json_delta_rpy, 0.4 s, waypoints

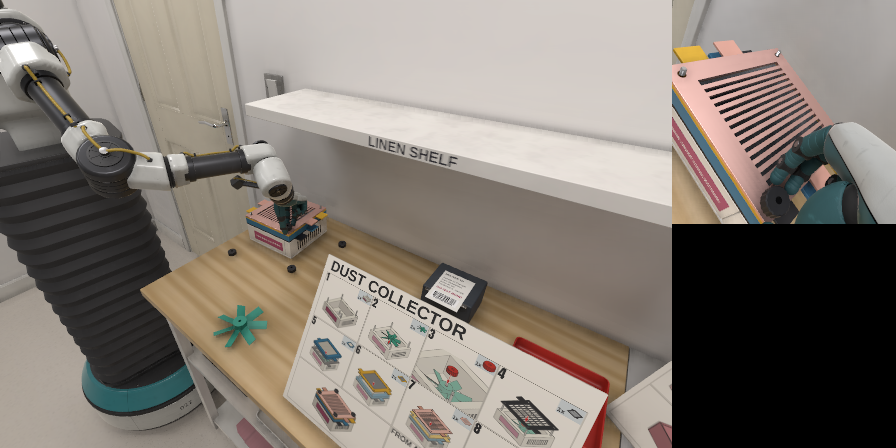R 404 -524 117, -1 -1 -100, 79 61 -2, 31, tips 15 24 124, 24 70 125, 6 70 126, -10 40 66, -21 39 59. Base. Camera -13 -1216 647, 55 63 -55, 75 -66 -1

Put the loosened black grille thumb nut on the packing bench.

{"arm": {"position": {"x": -2.3, "y": 1.7, "z": -0.2}, "rotation": {"roll": 0.1, "pitch": -0.7, "yaw": -31.4}, "thumb": {"thumb_x": -0.1, "thumb_y": 0.1, "thumb_z": 0.0}, "index": {"index_x": 0.0, "index_y": -0.6, "index_z": 0.0}, "middle": {"middle_x": 0.0, "middle_y": 0.7, "middle_z": 0.0}, "ring": {"ring_x": 0.0, "ring_y": -0.4, "ring_z": -0.6}, "little": {"little_x": -0.5, "little_y": -0.1, "little_z": -0.5}}}
